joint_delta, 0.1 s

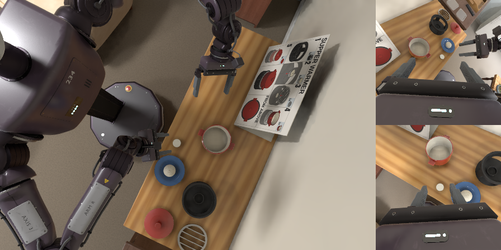R joints 84 39 -103 130 -53 -42 -49, 406 -10 187, 47 34 -81, 59 -81 1, 54. L joints 41 77 -32 112 -66 25 -97, 470 222 312, 20 -70 -68, -74 -57 36, 110. Torso joints 804. Camera 480 19 1099, -4 8 -100, 89 46 0

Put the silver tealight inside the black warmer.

R440498417456675420382500 L498500499499502500498500 T502
